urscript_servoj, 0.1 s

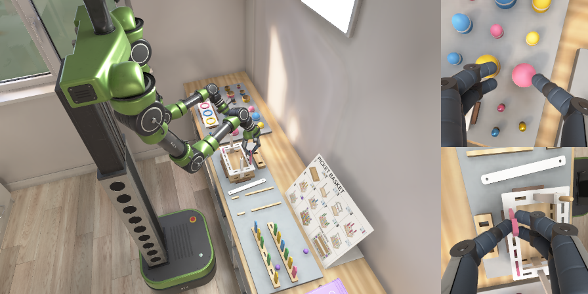R joints -35 17 80 152 76 33, 531 13 947, -12 -21 -97, -99 2 11, 1, tips 0 -10 145, 12 9 146, -12 8 147. L joints 27 0 92 40 -82 57, 530 367 904, 45 18 -87, 16 -98 -12, 43, tips 0 31 145, 12 -30 146, -12 -29 146. Torso joints 769. Base. Camera 178 -983 2070, 13 69 -71, 96 -26 -7
servoj([-0.6085, 0.3050, 1.3988, 2.6482, 1.3279, 0.5713]) # right
rq_move(253) # right
set_thumb([0.000, -0.010, 0.145]) # right
set_index([0.012, 0.009, 0.146]) # right
set_middle([-0.012, 0.008, 0.147]) # right
servoj([0.4766, -0.0062, 1.6101, 0.7028, -1.4234, 1.0021]) # left
rq_move(167) # left
set_thumb([0.000, 0.031, 0.145]) # left
set_index([0.012, -0.030, 0.146]) # left
set_middle([-0.012, -0.029, 0.146]) # left
set_torso([0.769])
set_base([0.000, 0.000, 0.0000])

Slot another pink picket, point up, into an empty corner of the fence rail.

servoj([-0.6084, 0.3038, 1.4001, 2.6541, 1.3224, 0.5647]) # right
rq_move(255) # right
set_thumb([0.000, 0.000, 0.141]) # right
set_index([0.012, 0.001, 0.143]) # right
set_middle([-0.012, -0.001, 0.143]) # right
set_base([0.000, 0.000, 0.0003])
